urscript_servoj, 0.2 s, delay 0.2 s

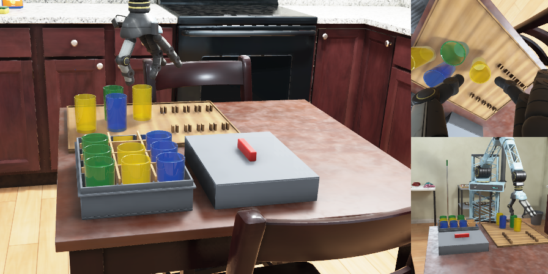R joints -35 43 -4 99 6 37 -33, 650 375 900, 2 3 -100, 49 87 4, 68, tips 0 -47 176, 30 122 160, 0 44 178, -30 125 157. Torso joints 533. Camera 1056 -1082 1247, -14 93 -33, 99 16 3
servoj([-0.6091, 0.7425, -0.0672, 1.7300, 0.0988, 0.6380, -0.5763])
rq_move(142)
set_thumb([0.000, -0.047, 0.176])
set_index([0.030, 0.122, 0.160])
set_middle([0.000, 0.044, 0.178])
set_ring([-0.030, 0.125, 0.157])
set_torso([0.533])

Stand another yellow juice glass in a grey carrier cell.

servoj([-0.6085, 0.7534, -0.0634, 1.7311, 0.1036, 0.6234, -0.5778])
rq_move(140)
set_index([0.030, 0.125, 0.156])
set_middle([0.000, 0.045, 0.178])
